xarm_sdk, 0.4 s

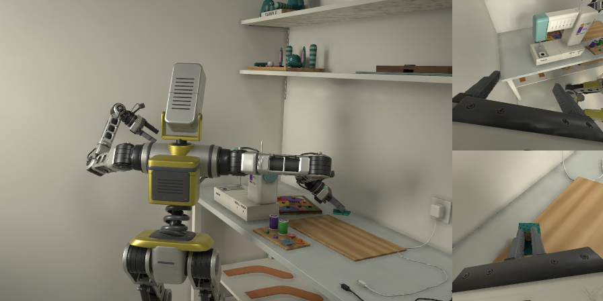R 262 -636 83, -3 -78 -62, -100 3 0, 14. L 489 238 317, 28 -77 -57, -96 -18 -23, 110. Base. Camera -1688 -405 646, 98 13 -17, 14 -99 3
right.set_servo_cartesian([262.5, -636.2, 82.7, 179.8, -51.7, -91.8])
right.set_gripper_position(112)
left.set_servo_cartesian([488.8, 237.6, 317.1, -158.0, -52.1, -97.1])
left.set_gripper_position(850)
base.move(0.0, 0.0, 0.0)

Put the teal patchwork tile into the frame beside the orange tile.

right.set_servo_cartesian([319.6, -619.4, 100.3, 180.0, -51.7, -67.7])
right.set_gripper_position(0)
left.set_servo_cartesian([488.9, 237.7, 317.1, -158.0, -52.1, -97.1])
base.move(-0.1, 0.0, 0.0)
